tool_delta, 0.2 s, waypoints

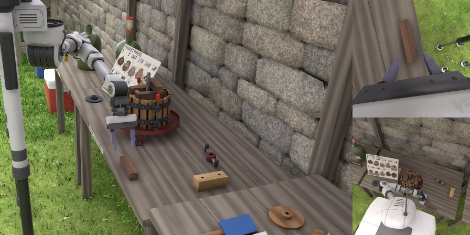R -151 716 1345, 17 90 -39, -92 0 -39, 63. Base. Camera 794, 3 40 92, 100 -7 0

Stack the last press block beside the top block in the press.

R499499503500500498500 B500500500
